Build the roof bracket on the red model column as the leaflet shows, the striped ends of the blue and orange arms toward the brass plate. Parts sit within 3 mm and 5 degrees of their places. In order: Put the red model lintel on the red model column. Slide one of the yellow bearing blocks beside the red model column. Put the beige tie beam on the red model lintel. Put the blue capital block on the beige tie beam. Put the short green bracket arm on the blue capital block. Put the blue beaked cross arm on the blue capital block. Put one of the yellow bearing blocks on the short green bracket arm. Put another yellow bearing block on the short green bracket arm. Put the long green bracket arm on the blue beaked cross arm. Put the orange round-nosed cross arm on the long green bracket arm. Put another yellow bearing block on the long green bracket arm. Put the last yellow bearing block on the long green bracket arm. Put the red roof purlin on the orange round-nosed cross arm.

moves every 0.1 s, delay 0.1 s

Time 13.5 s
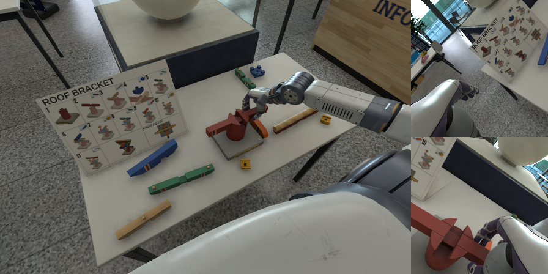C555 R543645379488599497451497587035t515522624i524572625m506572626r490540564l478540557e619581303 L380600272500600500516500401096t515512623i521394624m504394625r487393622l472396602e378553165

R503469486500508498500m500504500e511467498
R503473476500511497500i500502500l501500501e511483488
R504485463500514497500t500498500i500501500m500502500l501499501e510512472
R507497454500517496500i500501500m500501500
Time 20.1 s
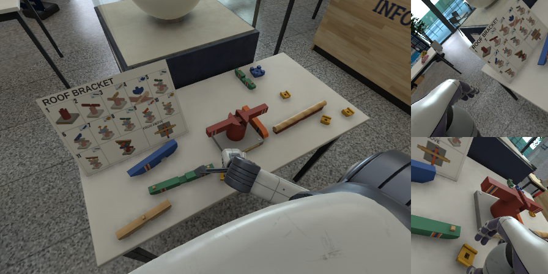C555 R519662328500600500499500600046t515517624i523577625m506577625r490540566l479539560e597624271 L380601272500600500516500401096t515512623i521394624m504394625r487393622l472396602e378553166

R471473484500489500500t500506499i500497500m500497499r500500499l500500499
R460476478500486500500t500499500i500501500m501500500r500500501l500500501
R453482474500485500500t500505500i500498500m500498500r500500499l500500499
R448489472500484500500t500498501i500500501m500500501r500500501l500500501
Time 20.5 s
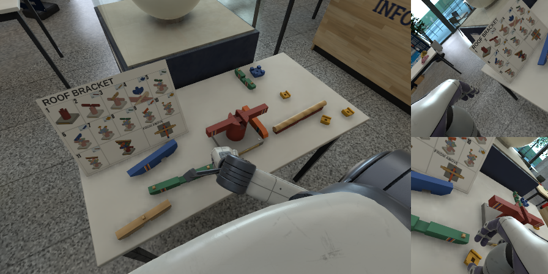C555 R509653322500600500486500599038t515521624i523574625m506575625r490540566l479539559e591626275 L380601272500600500516500401096t515512623i521394624m504394625r487393622l472396602e378553166

R447494471500484500500e458516506
R447500471500484500500e459514505
R447503471500485500500e460512503
R448507471500485500500e462510500
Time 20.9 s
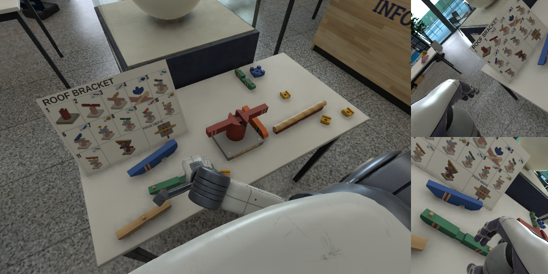C555 R489650311500600500465500594040t515520625i523575626m506574626r490540566l478539560e575633277 L380601272500600500516500401096t515512623i521394624m504394625r487393622l472396602e378553166

R449511471499485501500e465507499
R457518476499487501500e475505498
R467522482500489501500e484503499
R481521489500493501500e494501499
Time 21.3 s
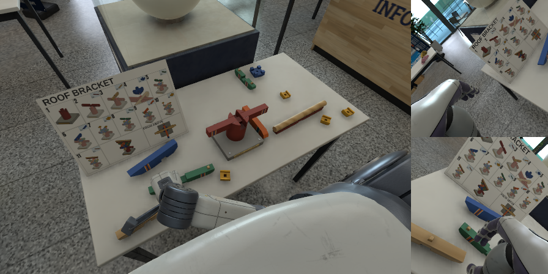C555 R470654300500600500447500585040t515520625i523575626m506574626r490540567l478539560e561636277 L380601272500600500516500401096t515512623i521394624m504394625r487393622l472396602e378553166

R492515495
R498508499
hold
R500501500500500500500
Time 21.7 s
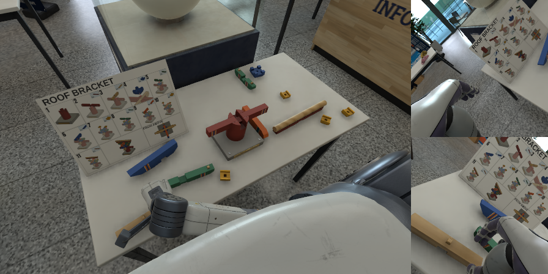C555 R465660296500600500442500582040t515520625i523575626m506574626r490540567l478539560e559637276 L380600272500600500516500401096t515512623i521394624m504394625r487393622l472396602e378553166

hold
hold
R500505500
R500511500
R501519500
